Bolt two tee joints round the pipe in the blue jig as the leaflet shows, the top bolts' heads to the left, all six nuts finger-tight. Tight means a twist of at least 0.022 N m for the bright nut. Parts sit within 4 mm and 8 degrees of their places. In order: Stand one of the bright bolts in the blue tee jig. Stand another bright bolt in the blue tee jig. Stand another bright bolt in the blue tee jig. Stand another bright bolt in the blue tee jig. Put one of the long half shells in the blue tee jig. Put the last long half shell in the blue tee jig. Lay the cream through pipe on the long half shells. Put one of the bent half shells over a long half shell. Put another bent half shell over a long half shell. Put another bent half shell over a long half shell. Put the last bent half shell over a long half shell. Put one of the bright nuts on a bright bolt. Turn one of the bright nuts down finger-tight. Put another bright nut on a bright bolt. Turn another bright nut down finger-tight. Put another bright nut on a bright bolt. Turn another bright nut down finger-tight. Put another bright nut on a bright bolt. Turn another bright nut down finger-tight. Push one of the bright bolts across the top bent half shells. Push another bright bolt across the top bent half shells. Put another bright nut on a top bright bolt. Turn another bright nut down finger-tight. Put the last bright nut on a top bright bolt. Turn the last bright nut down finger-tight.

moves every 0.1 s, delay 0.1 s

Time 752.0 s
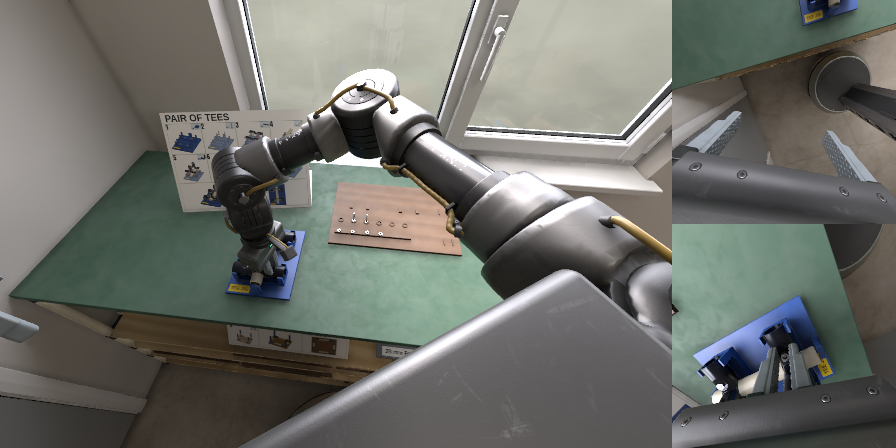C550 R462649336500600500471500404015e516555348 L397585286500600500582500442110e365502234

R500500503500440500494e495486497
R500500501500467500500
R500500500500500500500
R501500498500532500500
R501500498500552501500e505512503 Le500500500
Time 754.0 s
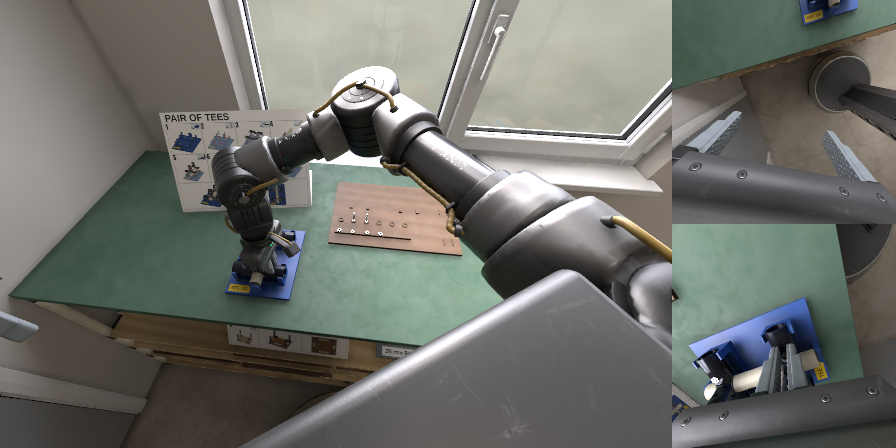C550 R462649336500600500463500407009e516554348 L397585286500600500582500442110e365502234

R500500500500500500500
R501499501500468500500e497489500
R501499502500452500500
R501499502500462500500
hold
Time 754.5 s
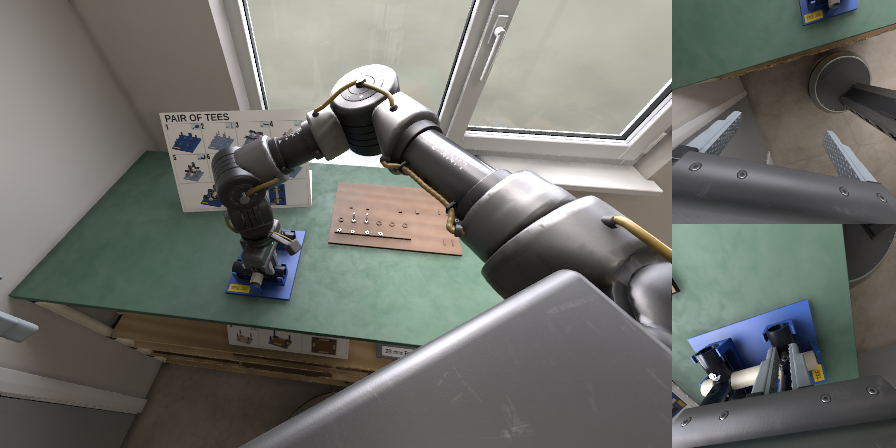C550 R462649336500600500479500402015e516553348 L397585286500600500582500442110e365502234

R500500500
hold
hold
R500500501500475500500
R499500502500456500494e496489498
R499500501
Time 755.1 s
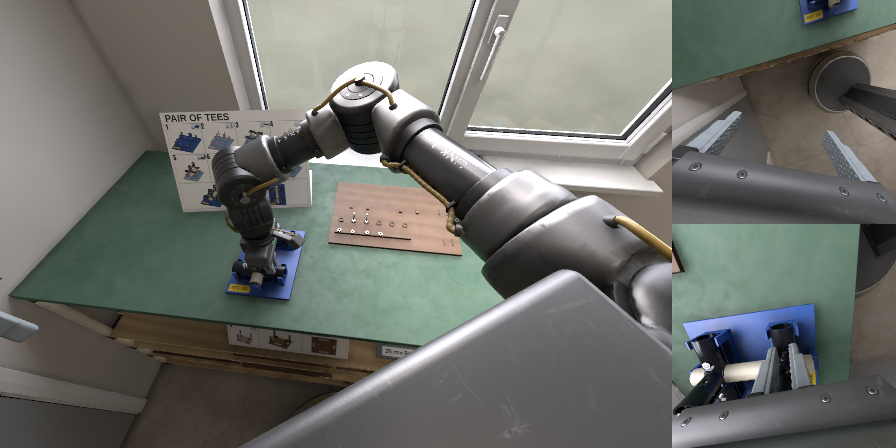C550 R462649337500600500505500400015e515552348 L397585286500600500582500442110e365502234

R500500500500499500500
R501500498500532500500
R501500498500553500500e505512503 Le500500501
R500500497500562500500
R500500497500558500505
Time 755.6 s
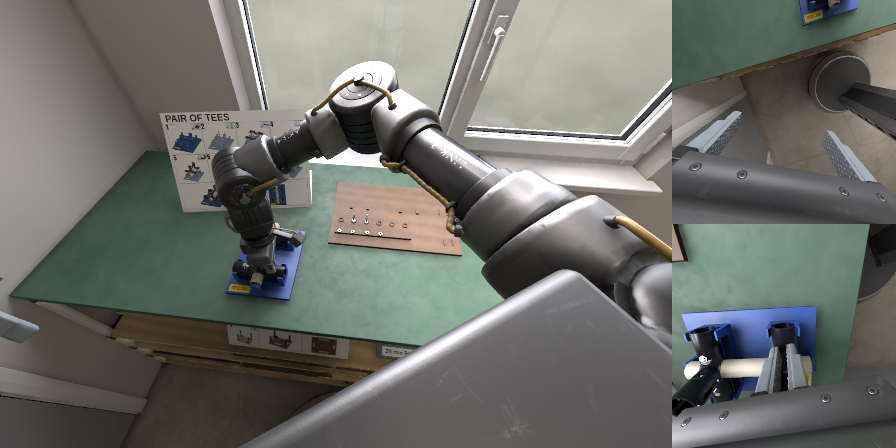C550 R462649336500600500494500400010e515553348 L397585286500600500582500442110e365502234

R500500498
R500500500500501500500e499499500
R500500501500469500500e498489499 Le500500500
R501499502500448500500
R501500503500438500500
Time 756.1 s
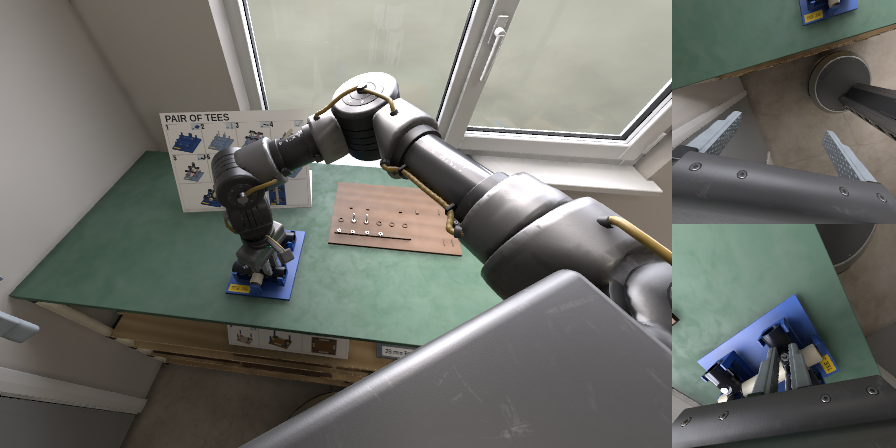C550 R462649336500600500462500408015e516555348 L397585286500600500582500442110e365502234

R500500503500441500494e496485498
hold
R500499500500499500500
R500500498500532500500
R500500497500553500500
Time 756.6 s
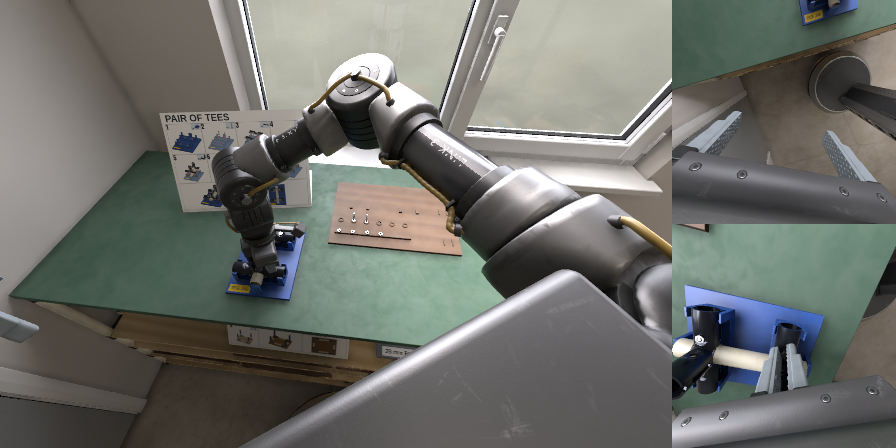C550 R462649337500600500529500404010e514550348 L397585286500600500582500442110e365502234

R500500497500562500500e504515502
R500500497500558500505
hold
R500500500500501500500
R501500502500469500500e498490499
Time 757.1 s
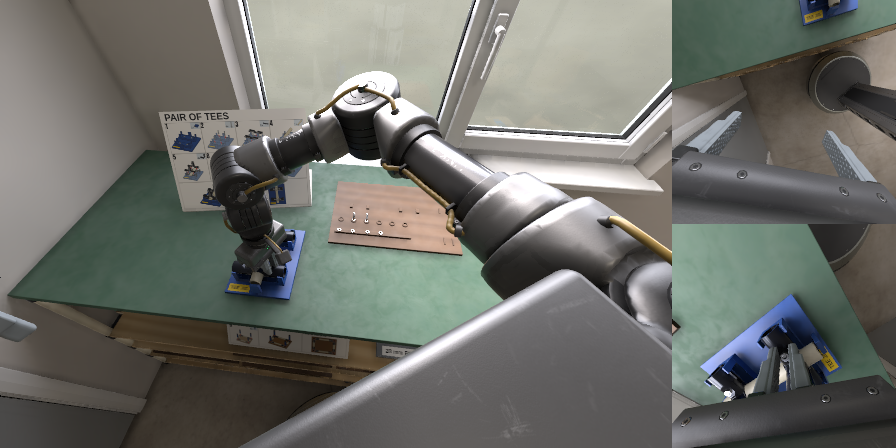C550 R462648336500600500446500416014e516555349 L397584286500600500582500442110e365501234

R501499503500448500500
R500499503500437500500
R500500502499440500495e496485498
R500500501500468500500
R500500500500499500500
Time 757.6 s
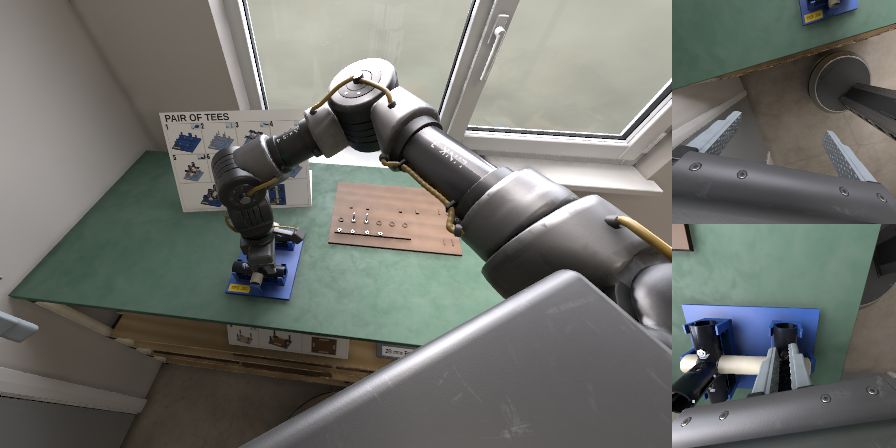C550 R462649337500600500523500403011e515550348 L397585286500600500582500442110e365502234

R500500498500532500497
R500500498500552500500
R500500497500562500500e505514502
R500500497500559500506
R500500498500533500500
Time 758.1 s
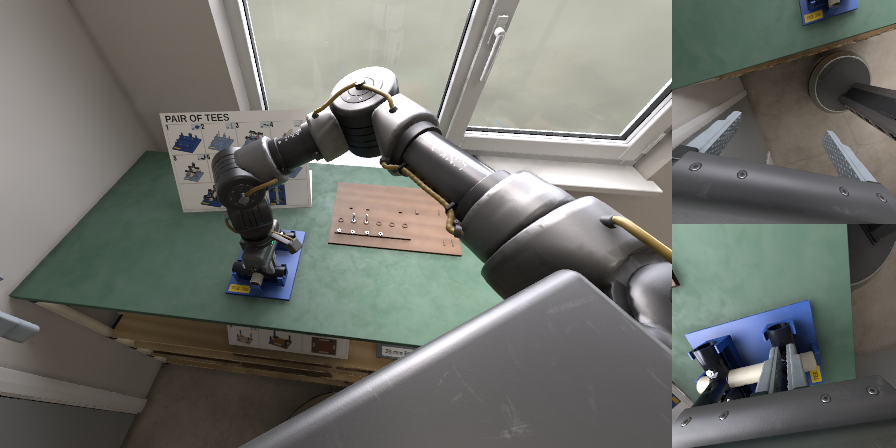C550 R462649336500600500484500401009e516554348 L397585286500600500582500442110e365502234

R500500500500501500500
R501500501500468500500
R501499502500448500500e497487499
R500499503500438500500
R500500503500441500494e495485497
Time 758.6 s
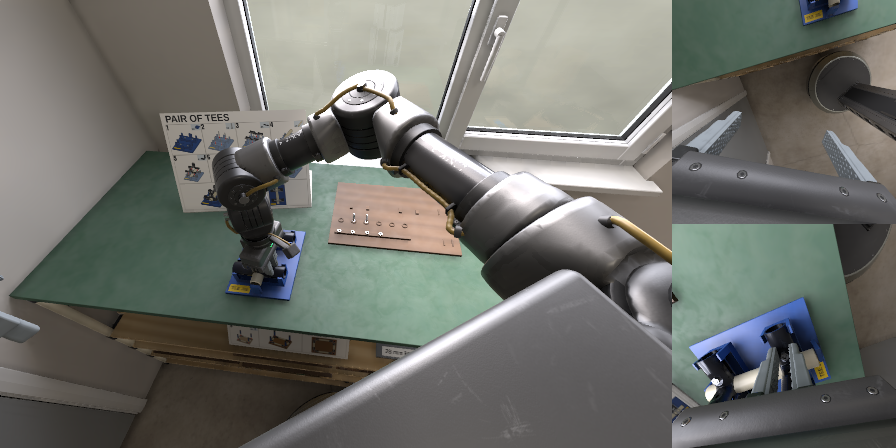C550 R462649336500600500471500404015e516554348 L397585286500600500582500442110e365502234

R500501501500467500500
R500500500500499500500
R500500499500532500500
R500500498500552501500e505511503
R500500497500563500500
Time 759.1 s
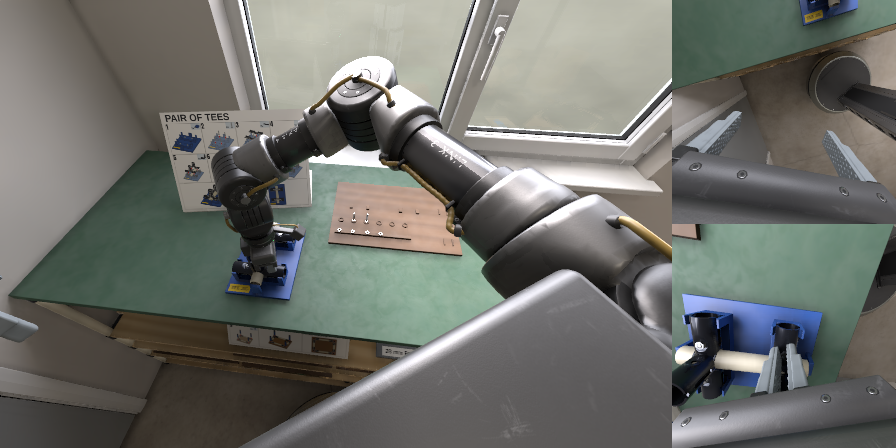C550 R462649337500600500524500403010e515551348 L397585286500600500582500442110e365502234

R500500497500559500505
R500500497500533500500
R500500496499501500500
R500499498499469500500
R500499500499448500500e496486500
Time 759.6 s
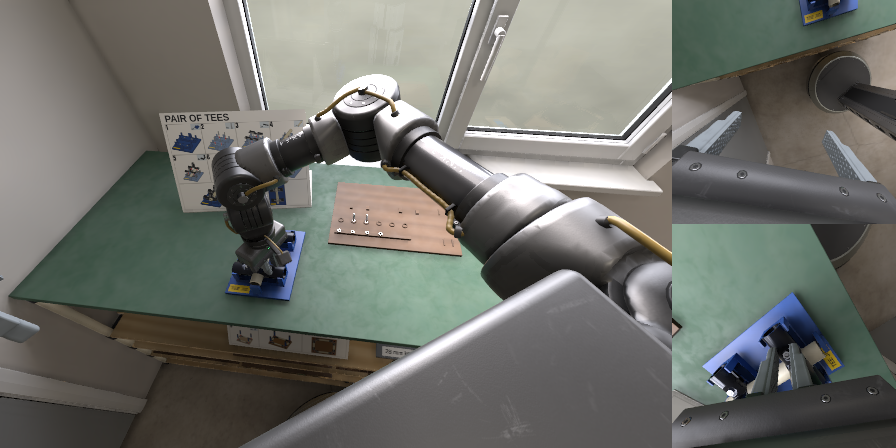C550 R462649336500600501450501414015e516556348 L397585286500600500582500442110e365502234

R500500502500437500500
R501501503500441500494
hold
R500500501500499500500
R500500499500532500500e502506502
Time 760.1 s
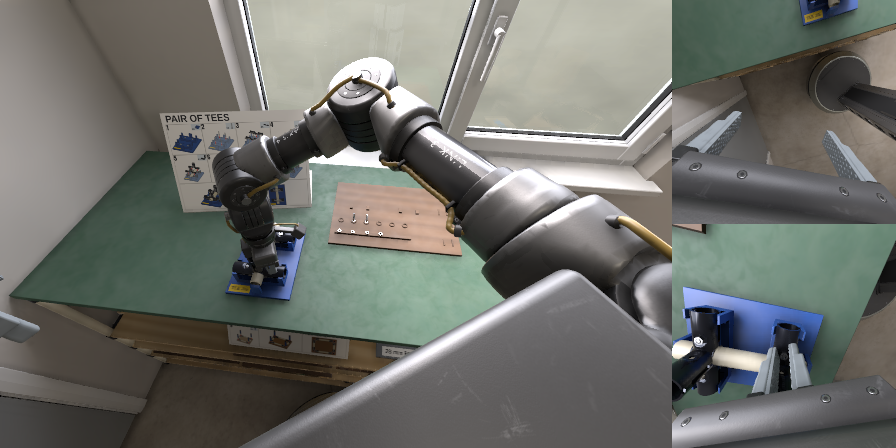C550 R462649337500600500532500405014e515551348 L397585286500600500582500442110e365502234

R500500498500553500500
R500500497500563500500e503513502
R500500497500558500505
R500500498500532500500
R500500500500500500500
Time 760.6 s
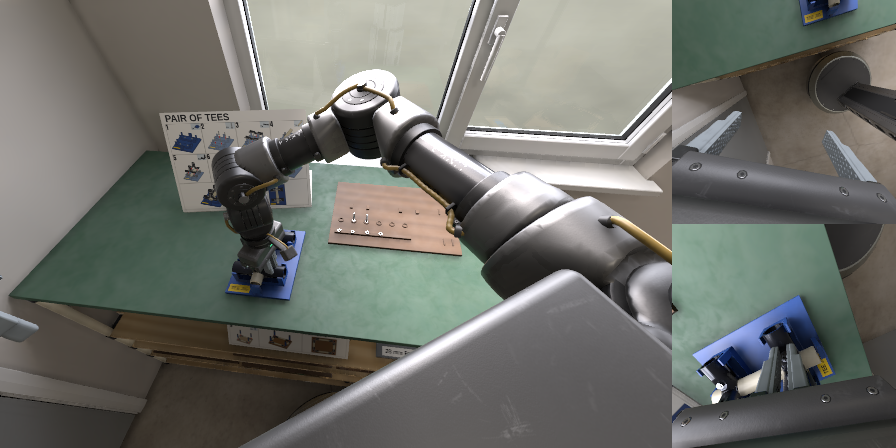C550 R462649336500600500454500411009e516556349 L397585286500600500582500442110e365502234

R501499501500469500500
R501499502500448500500e497486499
R500500503500438500500
R500500503500441500495
R500500501500467500500
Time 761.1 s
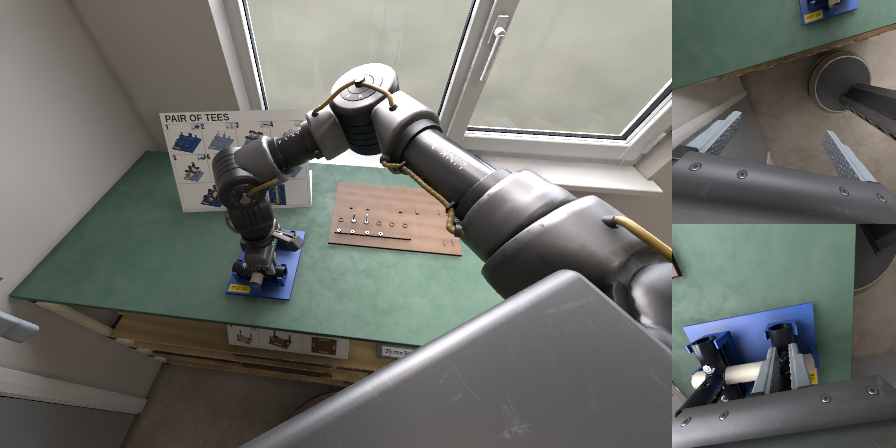C550 R462649337500600500503500400014e515552348 L397585286500600500582500442110e365502234

R500500500500499500500
R500500499500532500500e502506502
R501500498500552500497
R500500497500563500500
R500500497500559500505e502514502
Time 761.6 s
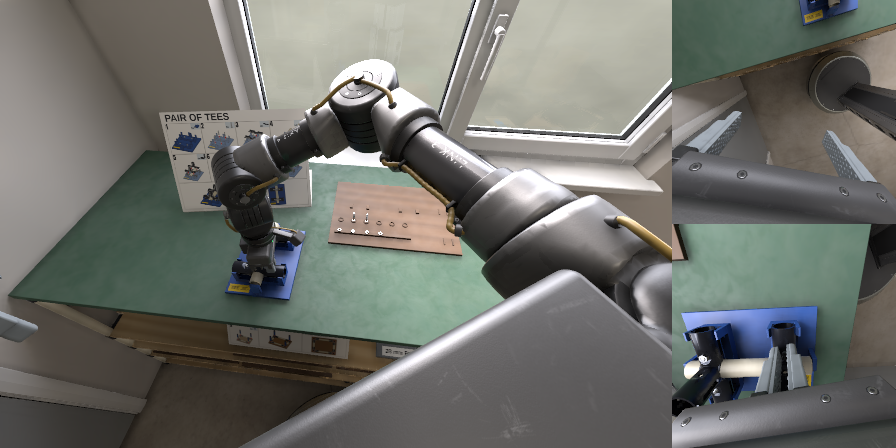C550 R462648337500600500495500400009e515552348 L397584286500600500582500442110e365501234

hold
R500500500500501500500
R500499501500469500500
R501499502500448500500e497486499
R500500503500437500500
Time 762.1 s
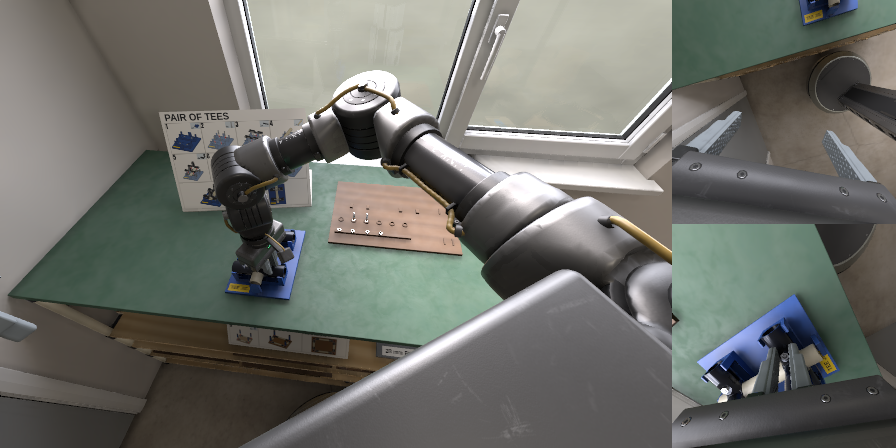C550 R462648336500600500461500408014e516555349 L397584286500600500582500442110e365501234

R500500503500440500495
R500501501500467500500
R501500500500500500500
R501500498500532500500e503507501
R500500498500552500500
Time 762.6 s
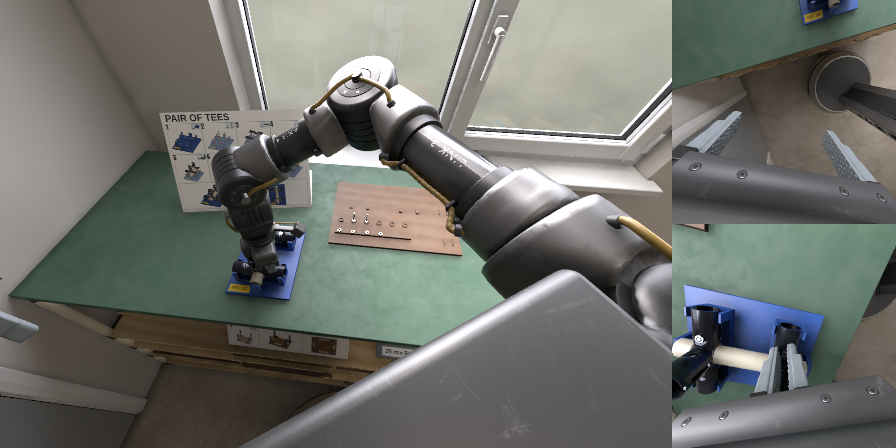C550 R462649337500600500529500404010e515551348 L397585286500600500582500442110e365502234

R500500497500562500500e503514502
R499500497500560500500
R500500498500540500500
hold
hold
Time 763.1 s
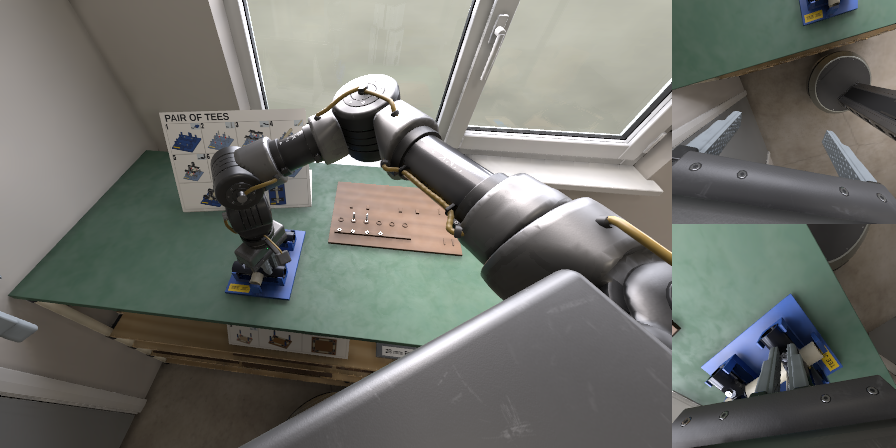C550 R462649336500600500444500417010e516556349 L397584286500600500582500442110e365501234

hold
R500500500500493500504
R500500501500484500500
R500499501500465500500e498489499 Le499500500
R501499502500448500500
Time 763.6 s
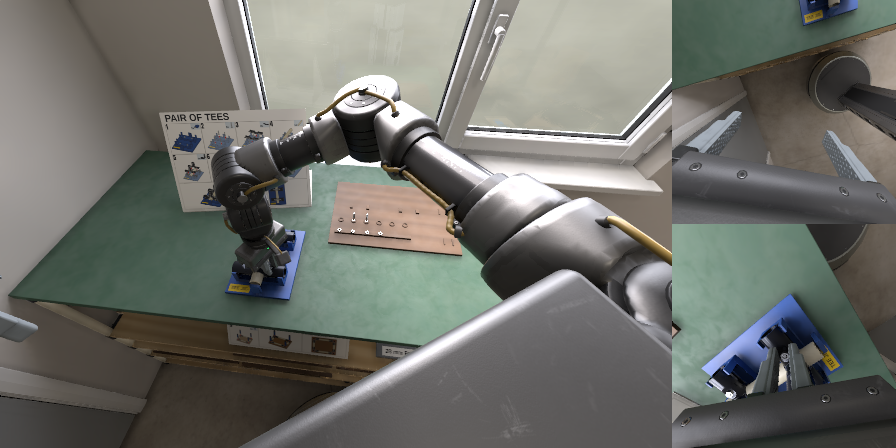C550 R462649336500600500449500414014e516556349 L397584286500600500582500442110e365501234

R501500503500437500500
R500501503500441500495e496484499
R500500501500468500500
R500500500500500500500
R501501498500532500500
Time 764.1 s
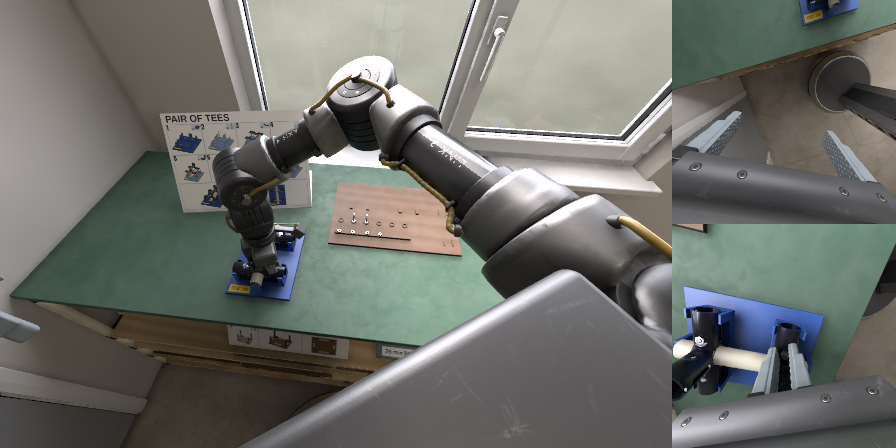C550 R462649337500600500532500405013e514550348 L397585286500600500582500442110e365502234

R500500498500552500497
R500500497500562500500e504515502
R500500497500559500505
R500500498500533500500
R500500500500501500500
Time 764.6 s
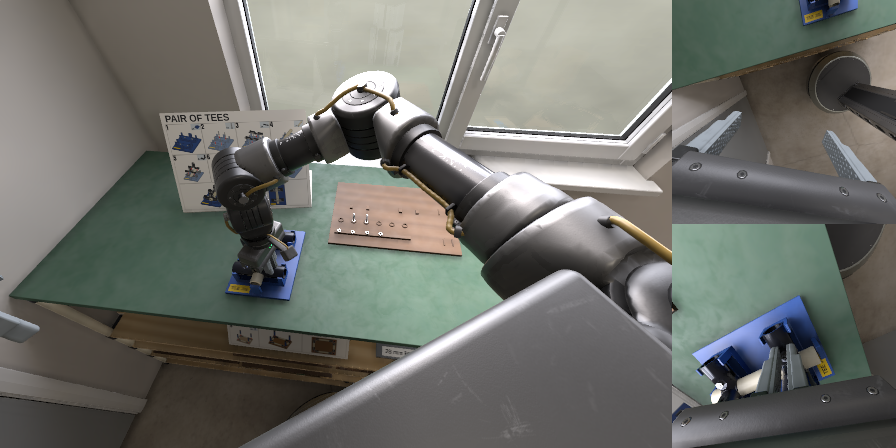C550 R462649336500600500463500407009e516556349 L397585286500600500582500442110e365502234

R501499502500469500500
R501499502500448500500e497486499
R500500503500437500500
R500501503500441500495
R500500501500467500500
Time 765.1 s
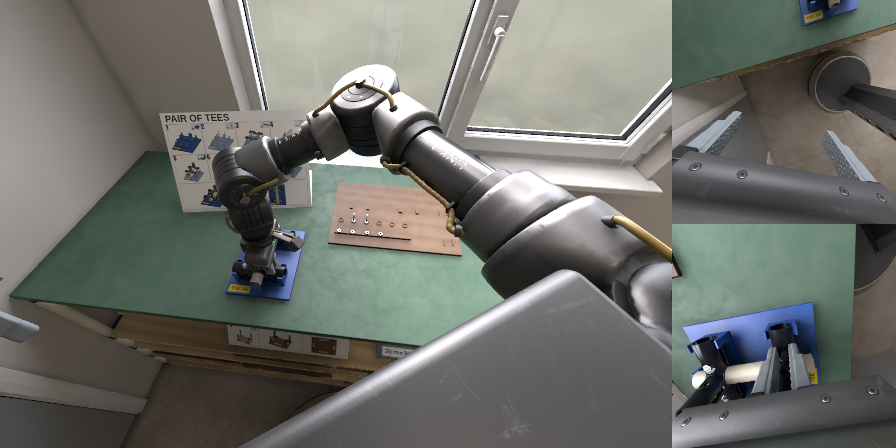C550 R462649337500600500503500400014e515552348 L397585286500600500582500442110e365502234

R500500500500499500500
R500500498500532500497e501505501
R501500498500552500500
R500500497500563500500
R499500497500560500506e503514501
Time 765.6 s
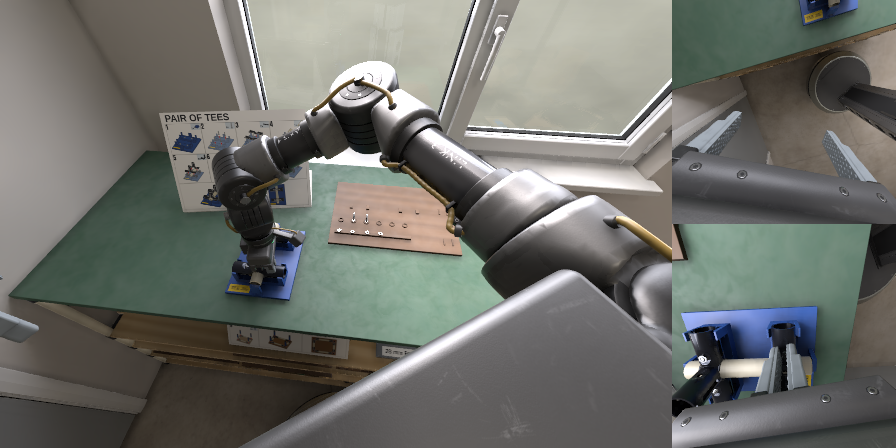C550 R462649337500600500506500400009e515553348 L397585286500600500582500442110e365502234

R500500498500534500500
R500500500500501500500
R501499501500468500500
R501499502500448500500
R500499503500437500500e496484499
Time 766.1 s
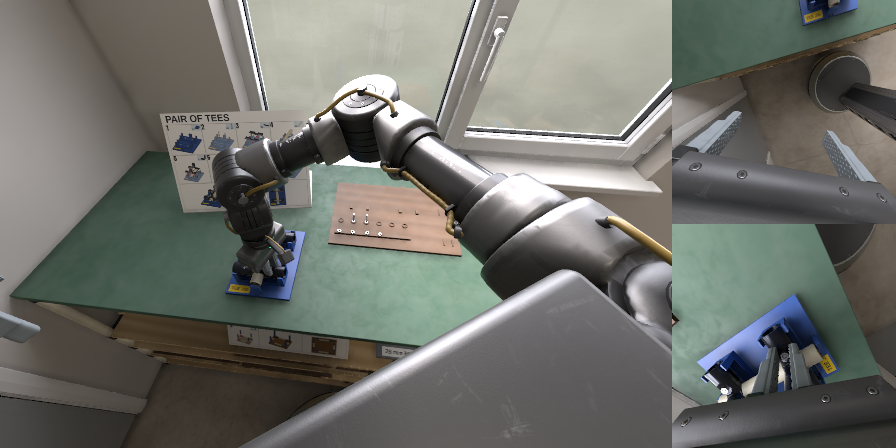C550 R462650336500600500454500411015e516556349 L397585286500600500582500442110e365502234

R500501503500441500494
R500500502500467500500
R501500500500499500500
R501500498500532500500e502506502
R500500497500553500500
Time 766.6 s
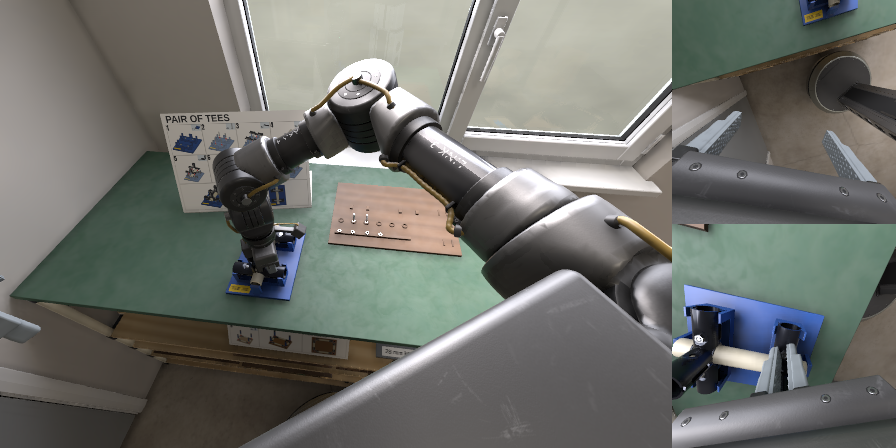C550 R462650337500600500529500404010e515552348 L397585286500600500582500442110e365502235

R500500497500563500500
R500500497500559500505e504513501
R500500499500532500500
R500500500500501500500
R501500501500468500500
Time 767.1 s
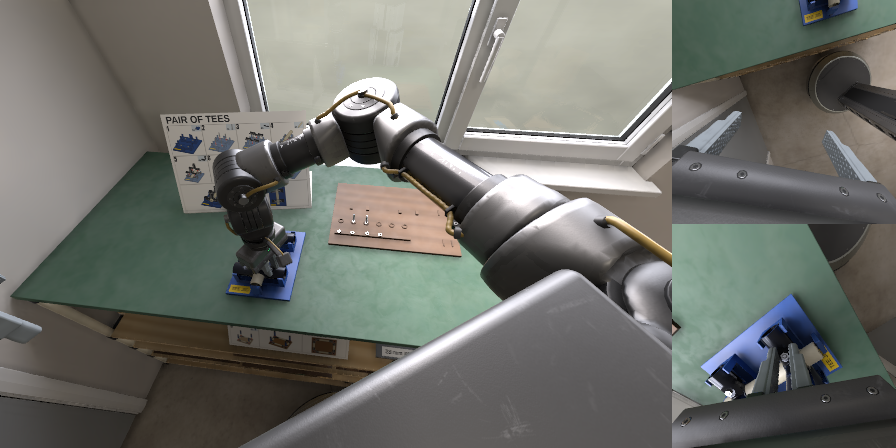C550 R462650336500600500448500415015e516557349 L397586286500600500582500442110e365502235

R501499502500448500500
R500499503500438500500e496483499
R500500503500442500494
R500500501
R500500500500499500500
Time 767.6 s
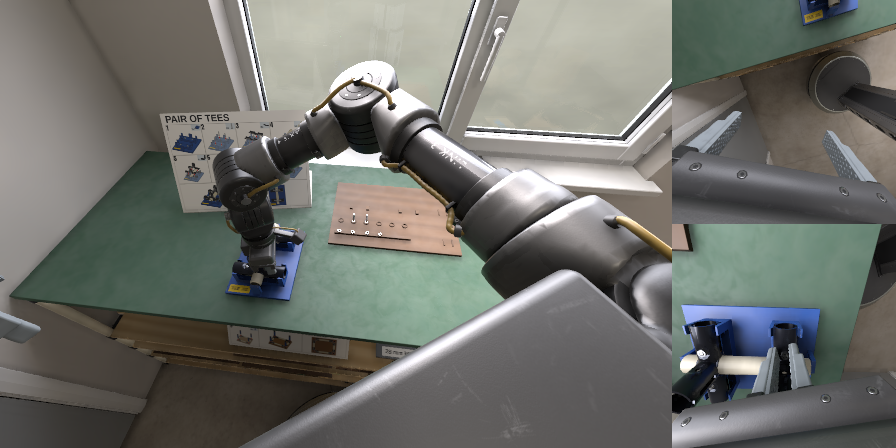C550 R462649337500600500523500403015e515551348 L397585286500600500582500442110e365502234

R500500498500532500500
R500500498500553500500
R500500497500562500500e503515502
R500500497500559500505
hold
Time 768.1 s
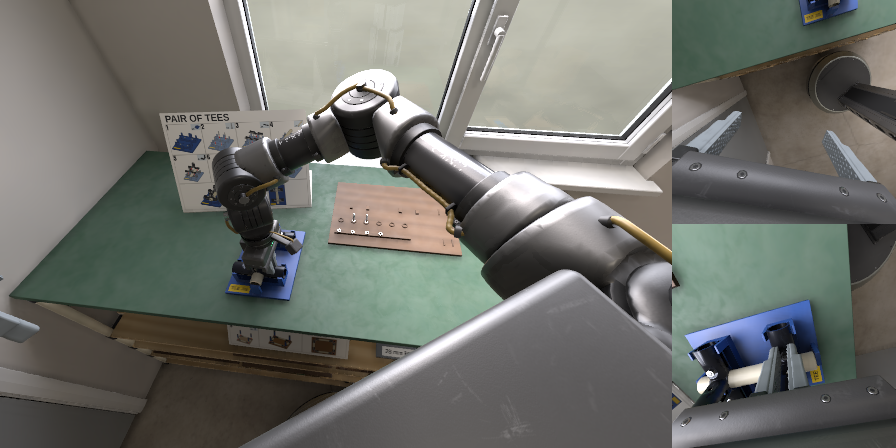C550 R462649336500600500473500404010e516555348 L397585286500600500582500442110e365502234

R500500500500501500500
R501499502500468500500e499490499
R501499503499447500500
R500500503499438500500
R500501502500441500494e496485499
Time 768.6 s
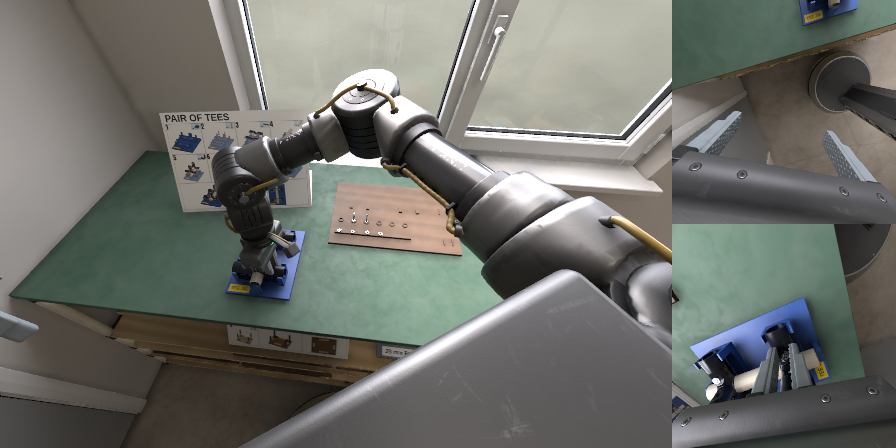C550 R462649336500600500481500402015e516554349 L397585286500600500582500442110e365502234

R500500501500467501500
R501500500500500500500
R500500499500532500500
R500500498500552500500
R500500497500562500500e503514502
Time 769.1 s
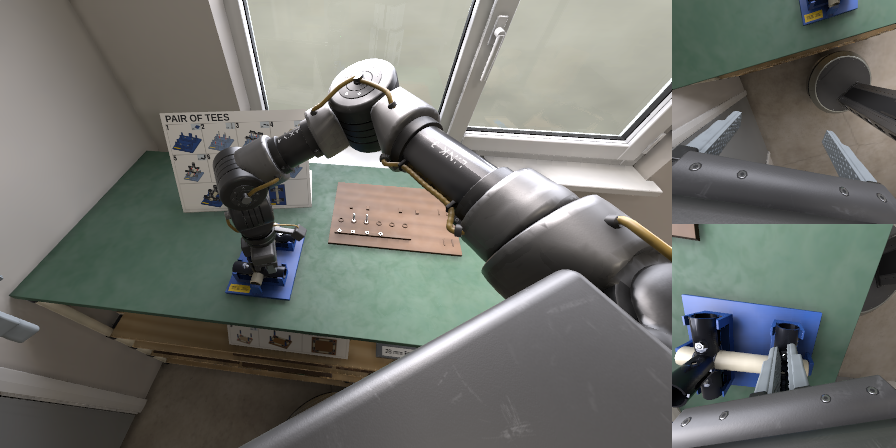C550 R462649337500600500515500401011e515552348 L397585286500600500582500442110e365502234

R500500497500558500504
hold
R500500500500502500500
R501499502500469500500
R501499502500447500500e496485500
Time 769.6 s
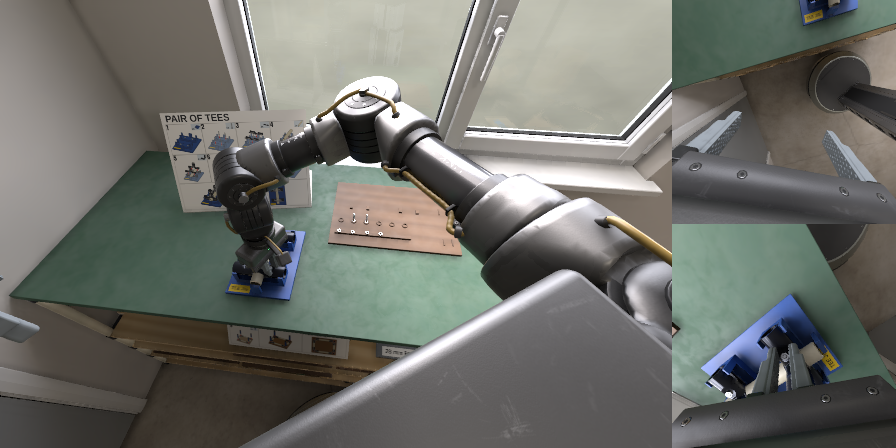C550 R462649336500600500449500414015e517557349 L397585286500600500582500442110e365502234

R500500502500438500500
R500500502500440500494
R500500501500467500500
R501500500500499500500
R500500499500532500500
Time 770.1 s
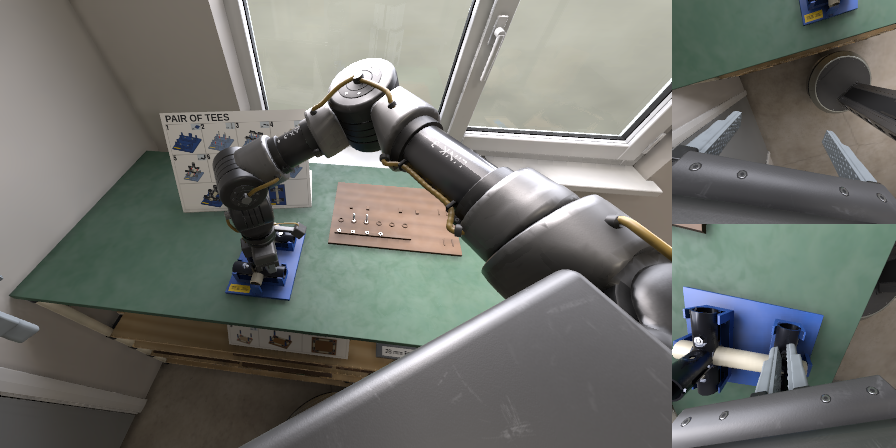C550 R462649337500600500530500405010e515551348 L397585286500600500582500442110e365502234

R500500498500552500500e503512502
R500500497500563500500
R500500497500559500505
R500500499500532500500
R500500500500500500500e498496499
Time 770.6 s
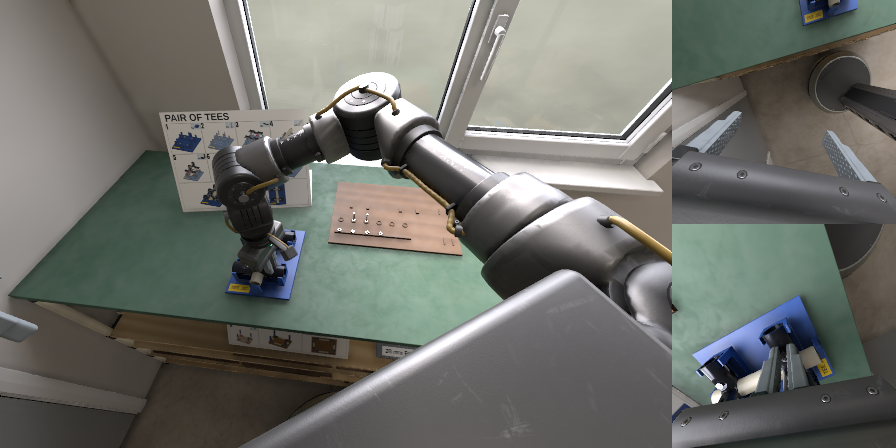C550 R462649336500600500454500411009e517556349 L397584286500600500582500442110e365502234

R501499501500469500500
R500499502500448500500
R501501503500438500500
R500500503500441500495e496485499
hold
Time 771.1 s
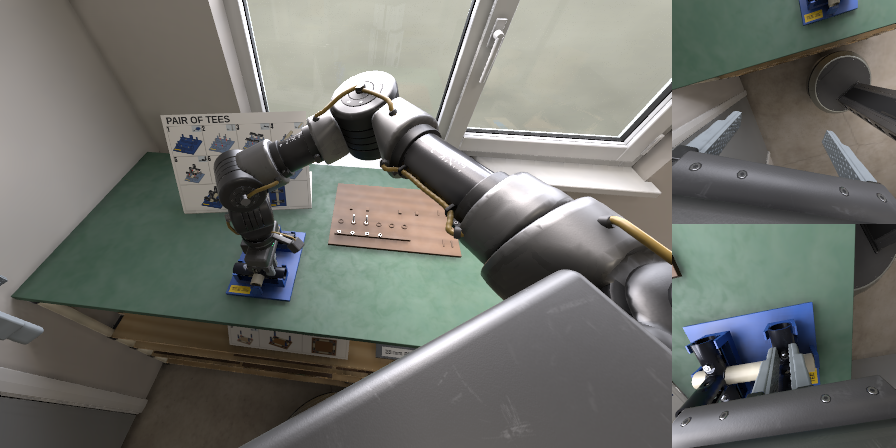C550 R462651336500600500492500400014e516555349 L397586286500600500582500442110e364503235

R500500500500495500500
R500500500500507500497
hold
hold
hold
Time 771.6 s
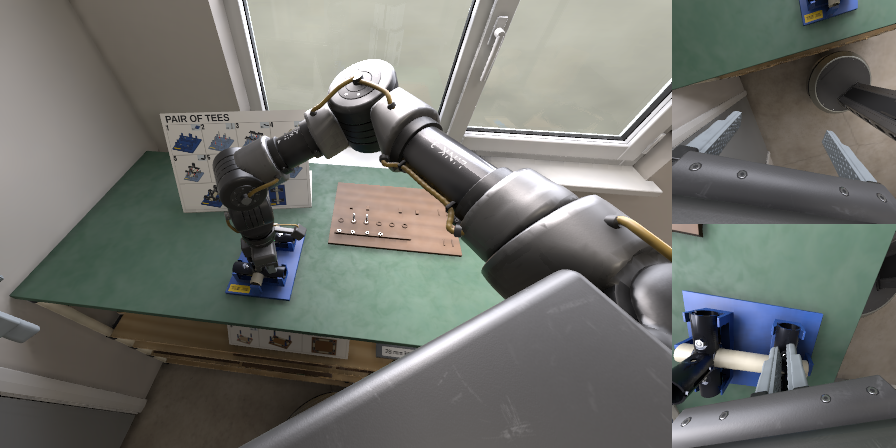C550 R462650337500600500527500404009e515551348 L397585286500600500582500442110e365502234

hold
R500500499500525500500
R500500497500550500500
R500500497500564500500e504515502
R500500497500559500506
R500500498500532500500
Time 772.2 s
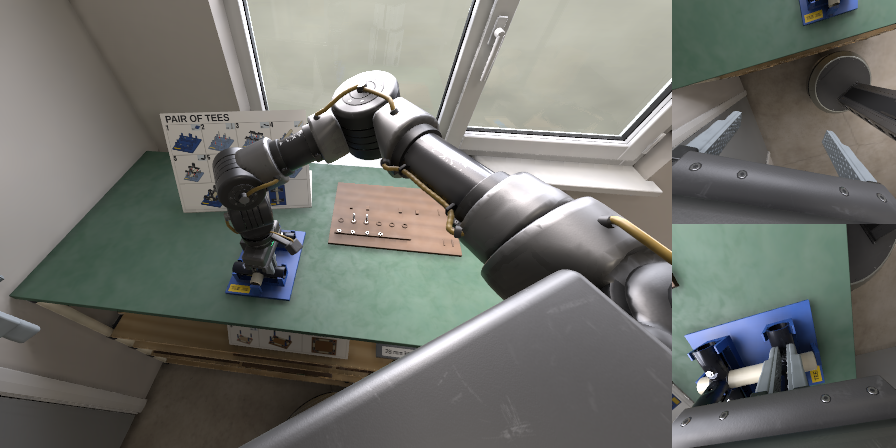C550 R462649336500600500472500404009e516556349 L397585286500600500582500442110e365502234

R500499500500500500500
R501499502500469500500
R501499502500448500500e497486499
R501500502500438500500
R500500502500441500494
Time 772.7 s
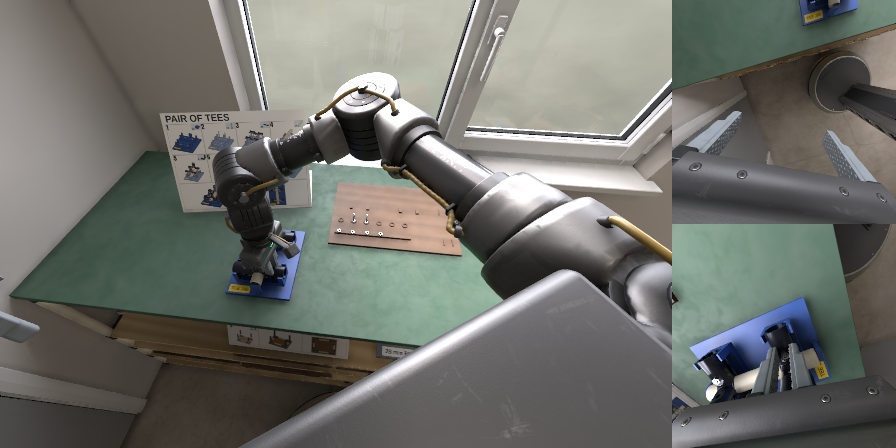C550 R462649336500600500470500404015e516555349 L397585286500600500582500442110e365502234

hold
R500500500500499500500e499497500
R500500499500532500500e501505501
R500500498500552500500
R500501497500562500500
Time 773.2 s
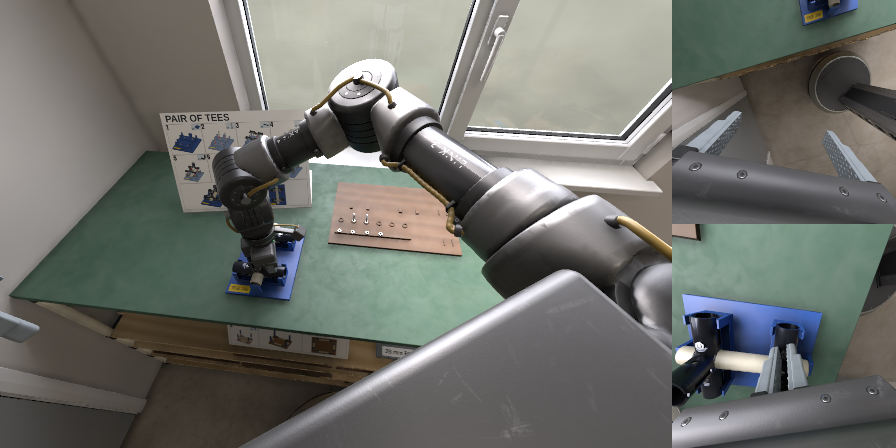C550 R462649337500600500524500403010e515552348 L397585286500600500582500442110e365502234

R500501497500559500505e503513501
R500500499500533500500
R500500500500501500500
R500499501500469500500
R501499502500448500500
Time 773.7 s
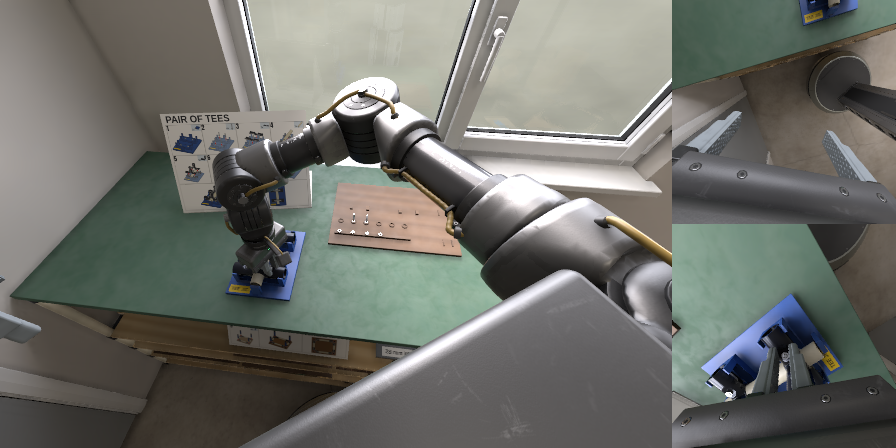C550 R462650336500600500450500414015e516557349 L397586286500600500582500442110e365502234

R501499503500438500500
R500501502500441500494e495484498
R499500501500467500500
R500500500500499500500
R501500499500532500500
